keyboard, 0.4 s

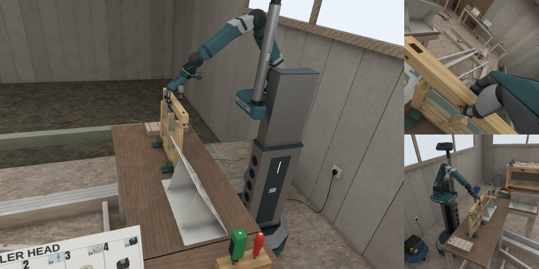R -89 558 1312, 6 100 1, -94 6 -32, 27, tips 15 29 126, 22 71 127, 4 72 128. Base. Camera 929, 4 49 87, 100 -9 0

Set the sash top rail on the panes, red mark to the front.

> s1 x15 B 54 0 -0.2
